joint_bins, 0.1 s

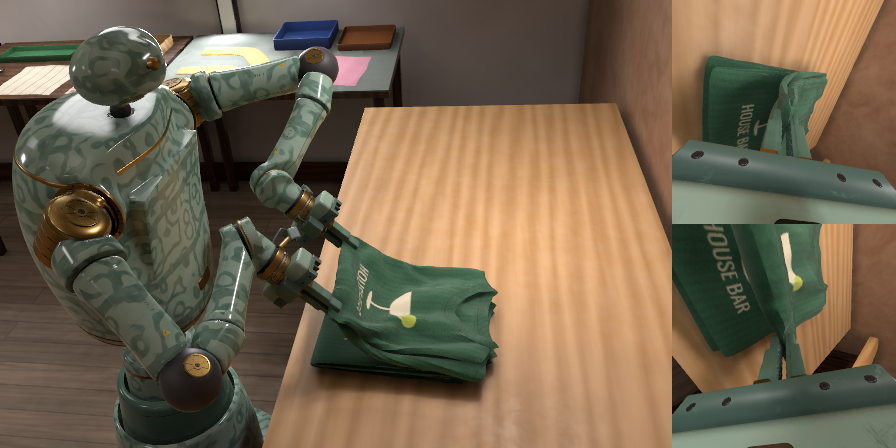R joints 64 36 -80 135 61 -126 39, 450 -113 146, 71 0 -70, 70 0 71, 7. L joints 109 21 -125 132 64 -99 66, 453 88 141, 71 -1 -70, 70 0 71, 7. Torso joints 316. Base. Camera 704 -1066 993, -19 81 -56, 98 17 -10

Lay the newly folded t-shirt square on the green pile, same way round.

124 129 124 127 120 132 128 16 123 126 125 127 124 125 132 15 128 128 128 128
